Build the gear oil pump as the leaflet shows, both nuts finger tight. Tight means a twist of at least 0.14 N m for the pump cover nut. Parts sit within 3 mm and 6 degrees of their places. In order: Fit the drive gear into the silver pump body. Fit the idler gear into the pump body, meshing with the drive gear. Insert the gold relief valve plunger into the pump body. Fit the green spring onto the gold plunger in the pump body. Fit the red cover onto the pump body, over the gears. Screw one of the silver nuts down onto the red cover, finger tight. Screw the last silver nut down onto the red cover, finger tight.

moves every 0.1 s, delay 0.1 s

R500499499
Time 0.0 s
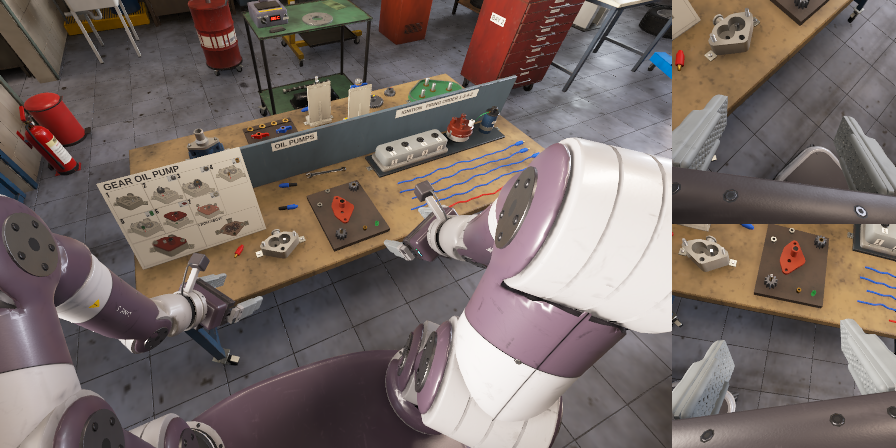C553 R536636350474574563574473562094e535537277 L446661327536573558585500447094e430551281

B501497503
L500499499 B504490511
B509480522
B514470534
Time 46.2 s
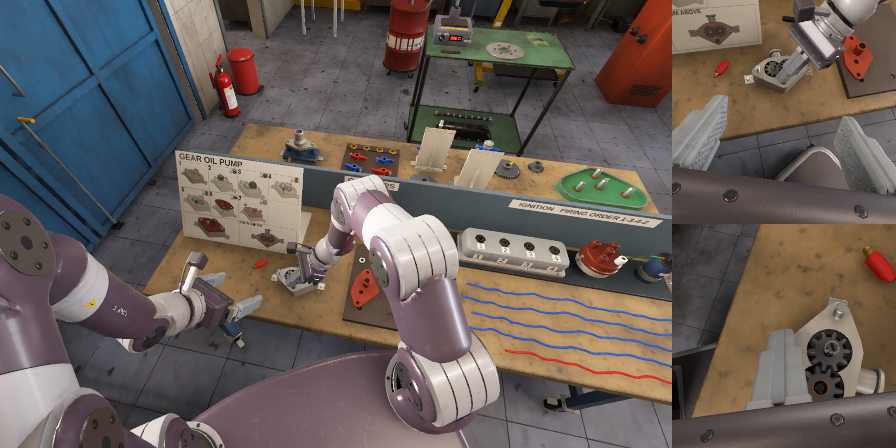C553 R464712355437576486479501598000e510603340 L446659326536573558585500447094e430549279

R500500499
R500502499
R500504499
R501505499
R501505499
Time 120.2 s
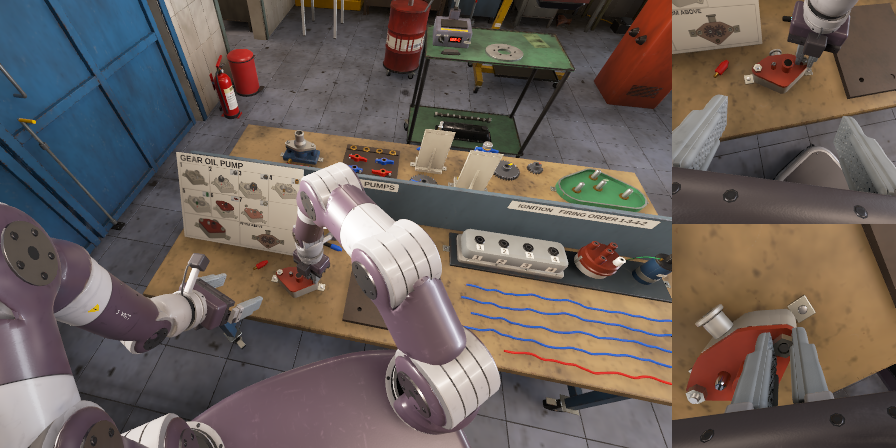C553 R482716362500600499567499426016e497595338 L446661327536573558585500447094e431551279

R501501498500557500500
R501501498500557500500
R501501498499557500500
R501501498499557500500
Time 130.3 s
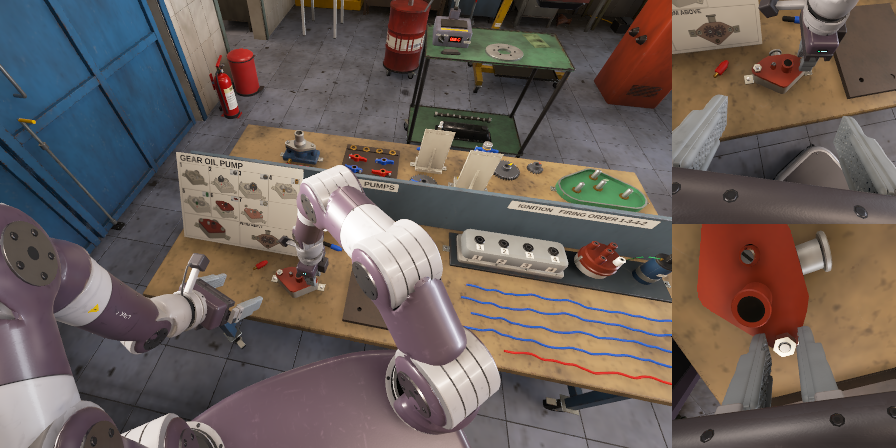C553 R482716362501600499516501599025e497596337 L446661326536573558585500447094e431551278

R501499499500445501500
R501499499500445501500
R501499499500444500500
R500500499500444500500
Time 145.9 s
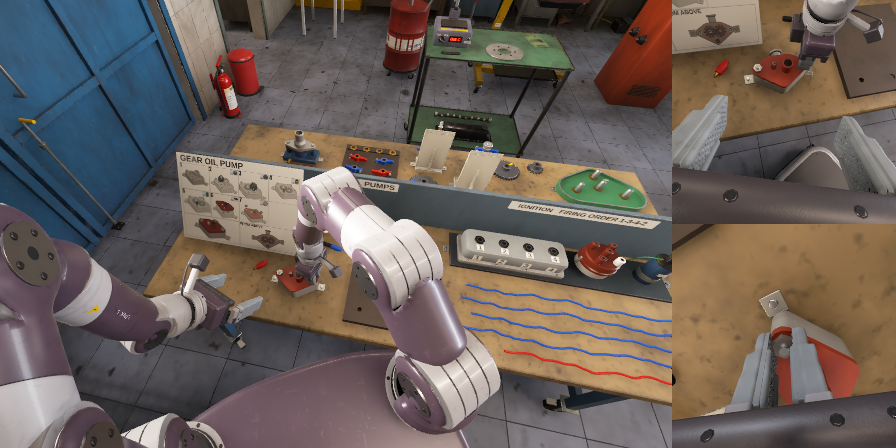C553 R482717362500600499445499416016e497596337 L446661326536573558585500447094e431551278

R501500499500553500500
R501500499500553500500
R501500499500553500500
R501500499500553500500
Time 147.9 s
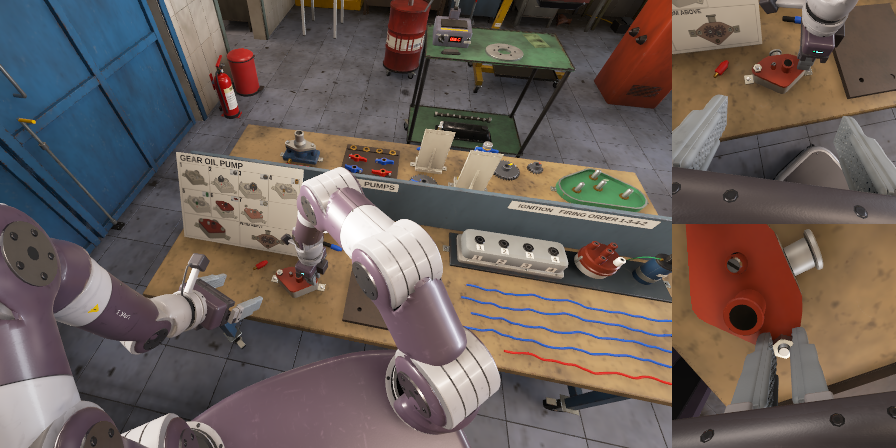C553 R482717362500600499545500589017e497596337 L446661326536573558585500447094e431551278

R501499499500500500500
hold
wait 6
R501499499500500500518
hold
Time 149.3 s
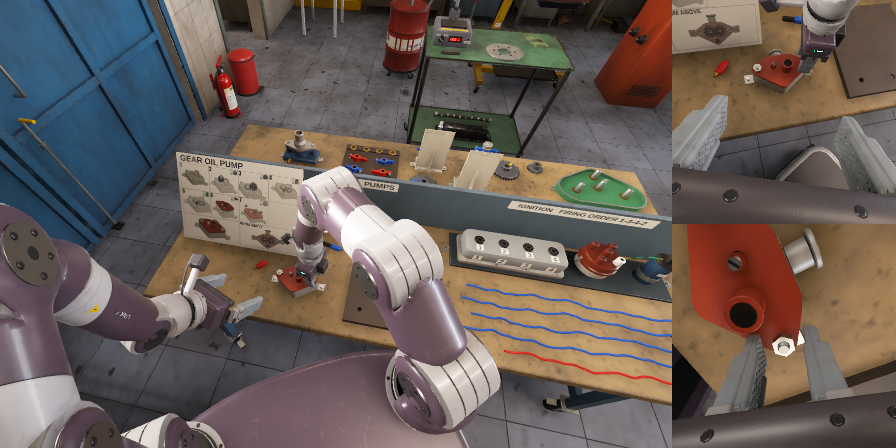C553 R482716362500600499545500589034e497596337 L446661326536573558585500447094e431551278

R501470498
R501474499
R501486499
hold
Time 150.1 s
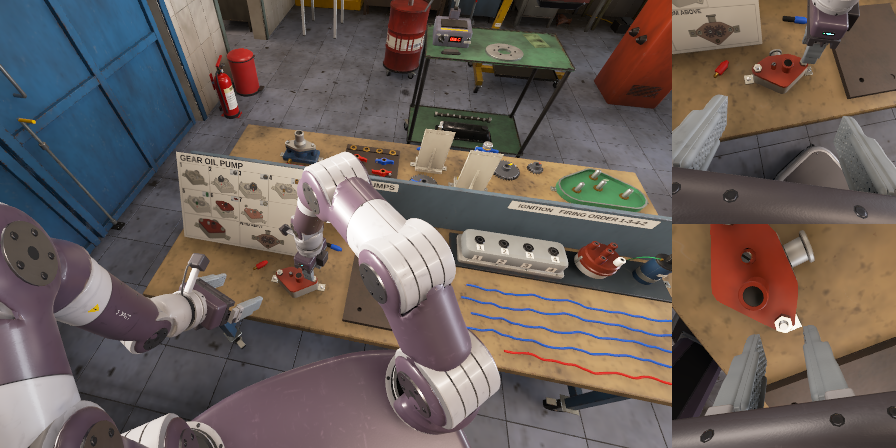C553 R482706362501600499545500589034e499587334 L446661326536573558585500447094e431551278

R502471496500500500540
R505462490500500500540
R510462483499500500519
R513469478
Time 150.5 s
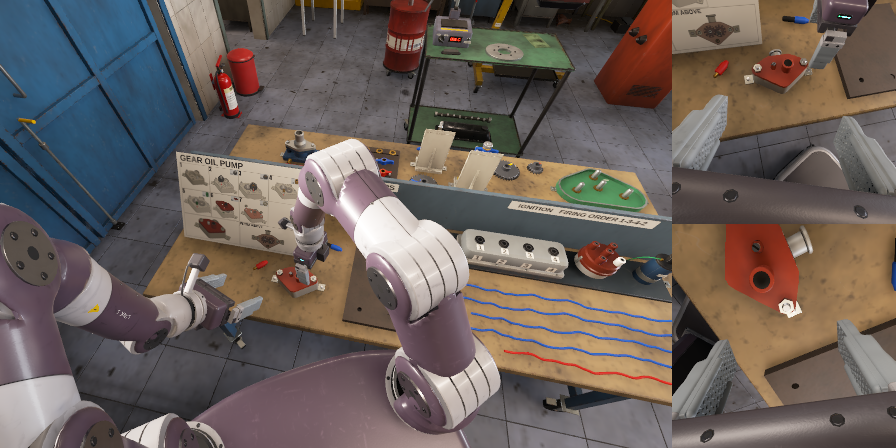C553 R484693358500600499545501589094e502574329 L446661326536573558585500447094e431551278

R515478476
R513485478
R510488483
R506493490
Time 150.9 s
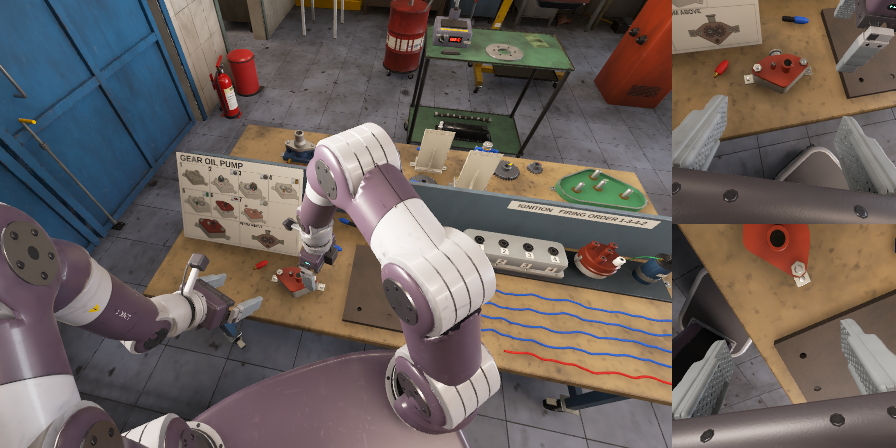C553 R488686351500600499545501589094e505567324 L446661327536573558585500447094e431551279

hold
hold
hold
hold
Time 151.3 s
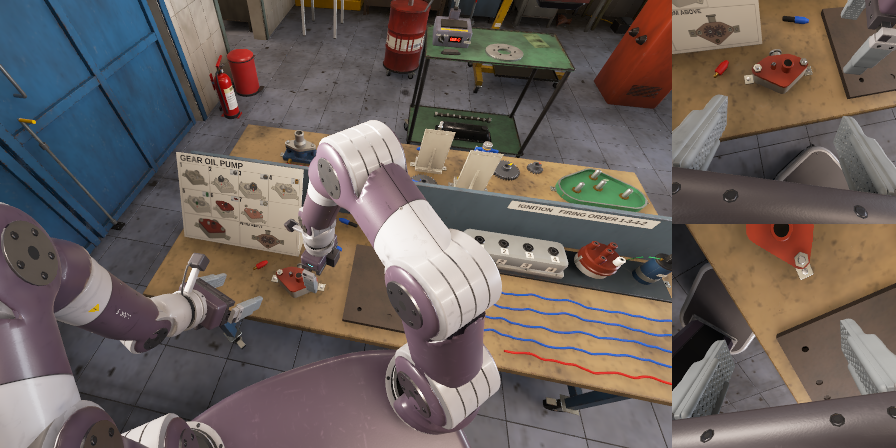C553 R489685349500600498545501589094e506565322 L446661327536573558585500447094e431551279

hold
hold
hold
hold
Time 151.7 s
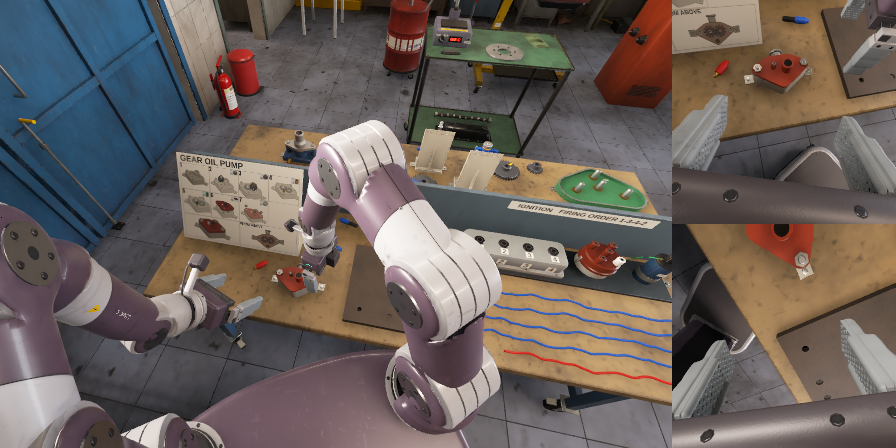C553 R489685349500600498545501589094e506565323 L446661327536573558585500447094e431551279

hold
hold
hold
hold
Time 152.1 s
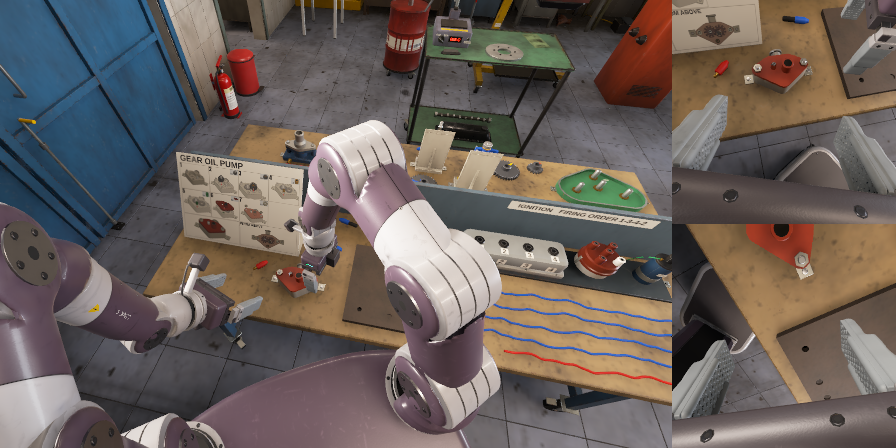C553 R489685349500600498545501589094e506565323 L446661327536573558585500447094e431551278

done
